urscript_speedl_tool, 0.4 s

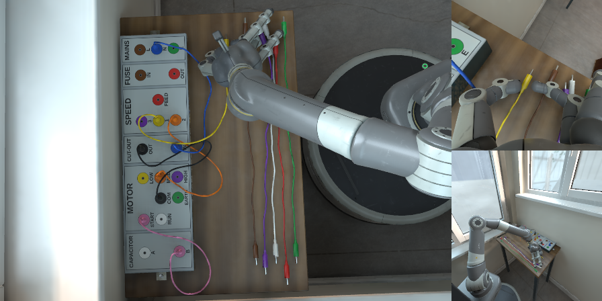R -14 1358 411, -18 78 60, 88 -14 45, 17, tips 0 -22 158, 30 124 157, 0 19 160, -30 125 157. Base. Camera 1373, -1 99 12, 100 1 0

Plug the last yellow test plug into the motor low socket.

speedl(in_tool([-0.009, -0.004, 0.011, 0.00, 0.00, 0.00]), a=5)
rq_move(226)
set_thumb([0.000, 0.000, 0.000])
set_index([0.000, 0.000, 0.000])
set_middle([0.000, 0.000, 0.000])
set_ring([0.000, 0.000, 0.000])
set_base([0.000, 0.000, 0.000])
